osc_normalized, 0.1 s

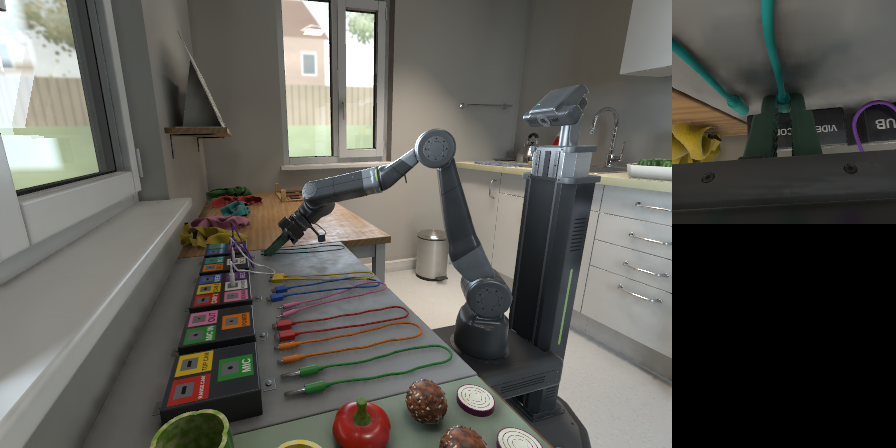R 637 -292 765, 74 -5 -67, 7 100 0, 10. Base. Camera 712 714 1103, -27 -93 -25, -96 28 -2

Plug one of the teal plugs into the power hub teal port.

[-0.014, -0.002, 0.042, 0.000, 0.000, 0.000, 1.00, 0.000, 0.000, 0.000]
